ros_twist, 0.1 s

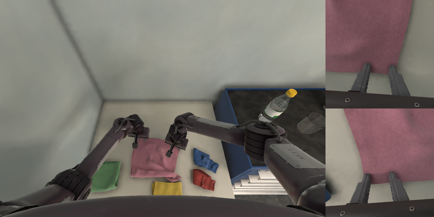R 450 -73 816, 8 -3 -100, 38 92 0, 33. L 501 126 816, 9 -1 -100, 11 99 0, 33. Base. Head 0 54. Camera 128 0 1642, 58 0 -81, 0 -100 0

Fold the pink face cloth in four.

right_twist: {linear: {x: 0.001, y: 0.010, z: -0.004}, angular: {x: 0.00, y: 0.00, z: 0.00}}
right_gripper: {position: 0.025}
left_twist: {linear: {x: 0.000, y: 0.000, z: -0.012}, angular: {x: 0.00, y: 0.00, z: 0.00}}
left_gripper: {position: 0.025}
cmd_vel: {linear: {x: 0.000, y: 0.000}, angular: {z: 0.00}}
head: {pan: 0.00, tilt: 0.00}
